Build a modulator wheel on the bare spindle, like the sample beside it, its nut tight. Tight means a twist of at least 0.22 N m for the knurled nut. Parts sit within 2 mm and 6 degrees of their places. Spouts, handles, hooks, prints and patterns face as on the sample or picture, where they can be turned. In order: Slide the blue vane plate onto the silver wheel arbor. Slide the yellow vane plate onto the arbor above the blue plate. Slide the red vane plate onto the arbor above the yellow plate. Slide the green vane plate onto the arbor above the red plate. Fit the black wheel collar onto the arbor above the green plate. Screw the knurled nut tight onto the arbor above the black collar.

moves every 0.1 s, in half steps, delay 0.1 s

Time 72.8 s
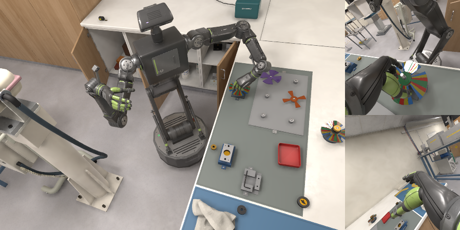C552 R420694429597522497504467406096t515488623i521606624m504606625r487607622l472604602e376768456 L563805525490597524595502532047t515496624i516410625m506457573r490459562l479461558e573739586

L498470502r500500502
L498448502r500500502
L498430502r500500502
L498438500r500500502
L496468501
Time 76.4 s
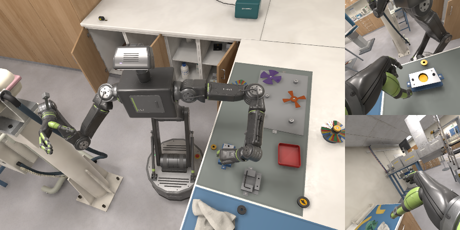C552 R350694380583522449457467416096t515488623i521606624m504606625r487607622l472604602e325768426 L522791394503597526598502481047t515496624i516410625m506456574r490460566l478461559e562731444

hold
hold
hold
hold
Re500500500 Le500512502
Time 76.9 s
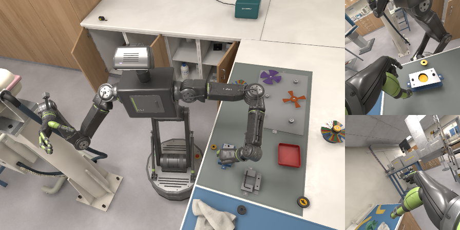C552 R350694381583522449457467416096t515488623i521606624m504606625r487607622l472604602e325768426 L522791394503597526598502481047t515496624i516410625m506456574r490460566l478461559e562731444

hold
Le499526504
Le497542505
Le495552505
Le492556503
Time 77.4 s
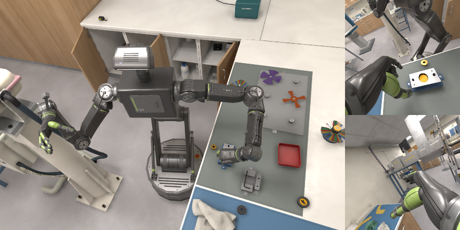C552 R350694381583522449457467416096t515488623i521606624m504606625r487607622l472604602e325768426 L522791394503597526598502481047t515496624i516410625m506456574r490460566l478461559e561737445

Le488562502
R498498502 Le484564501
L501498494500490500500
L503498481500474500500e503494504
L505498473500466500500e507480505
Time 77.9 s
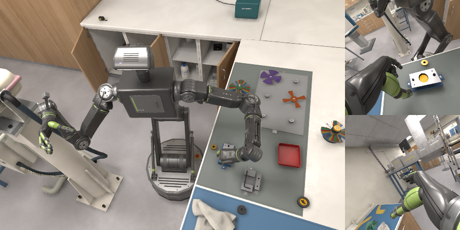C552 R350694381583522449457467416096t515488623i521606624m504606625r487607622l472604602e325768426 L523791393501597526599502487047t515496624i516410625m506456574r490460566l478461559e559750446

L507498472500464500500
L505496473500464500500
L505498473500464500500
L505498473498464500500
L505498473498464498500
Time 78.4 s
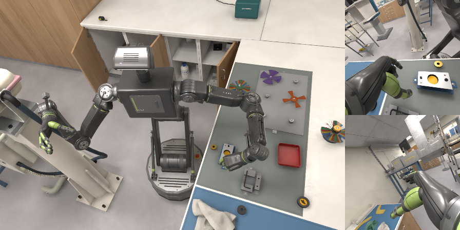C552 R350694381583522449457467416096t515488623i521606624m504606625r487607622l472604602e325768426 L524791385493596526598502518047t515496624i516410625m506456574r490460566l478461559e559750447

L505498473500464498500e495518509
L505498473500464500500
L505498473500466500500
L505496473500466500500
L503496473498464500500
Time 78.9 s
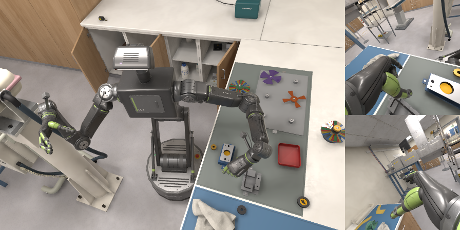C552 R350694381583522449457467416096t515488623i521606624m504606625r487607622l472604602e325768426 L526791377485596522586502550047t515496624i516410625m506456574r490460566l478461559e559753449

L506498475498464500500
L506498475500464500500
L503498473500464498500
L503498473500464498500
L505496473500464500500
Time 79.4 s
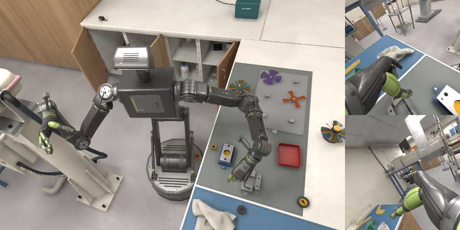C552 R350694381583522449457467416096t515488623i521606624m504606625r487607622l472604602e325768426 L527791368479596516564502577047t515496624i516410625m506456574r490460566l478461559e558756451

L506496475498466500500e503494504
L504498475498466500500
L504498475500464500500
L503498473500464500500
L503498473500464500500
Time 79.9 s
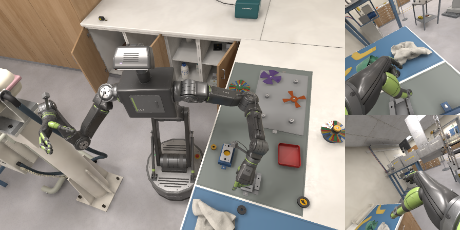C552 R350694381583522449457467416096t515488623i521606624m504606625r487607622l472604602e325768426 L529791360474596508535502594047t515496624i516410625m506456574r490460566l478461559e558755453

L503498473498464500500
L504500475498464500500
L504502475500464500500
L504504475500464500500
L506506475500464500500
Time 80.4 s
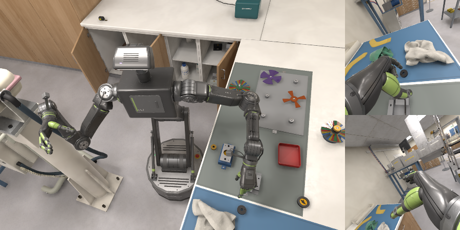C552 R350694381583522449457467416096t515488623i521606624m504606625r487607622l472604602e325768426 L530792352473596499501501600047t515496624i516410625m506456574r490460566l478461559e559753451

L504510477500464500500
L502514477500464500500e498494478
L502516479500464500500e496500478
L503516481500464500500
L503518483500464500500
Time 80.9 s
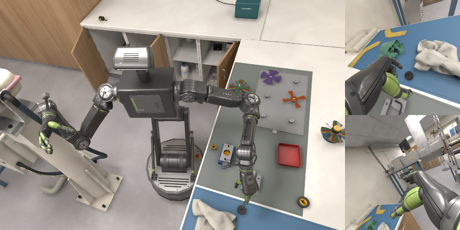C552 R350694381583522449457467416096t515488623i521606624m504606625r487607622l472604602e325768426 L531795345475596491467501594047t515496624i516410625m506456574r490460566l478461559e559751446

L502520486500462500500e474554478
L502522486500462500500e470558477
L502522486500464500500
L502522486500464500500
L502522486500464500500
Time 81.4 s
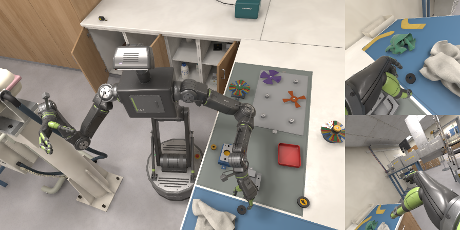C552 R350694381583522449457467416096t515488623i521606624m504606625r487607622l472604602e325768426 L532802339479596483437500577047t515496624i516410625m506456574r490460566l478461559e552764440

L502522486500466500500
L501520484500466500500
L500514490500474500500
hold
hold
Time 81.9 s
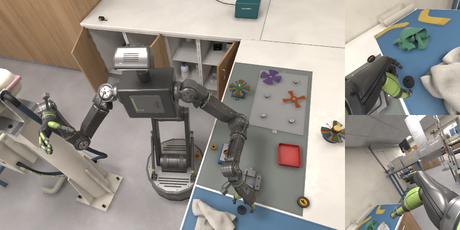C552 R350694380583522449457467416096t515488623i521606624m504606625r487607622l472604602e325768426 L533807334485596477416500554047t515496624i516410625m506456574r490460566l478461559e543773432

hold
L498518502t500498500i500504500
L496538501t500495500i500507500
L496540501
L498530500t500499500i500502500
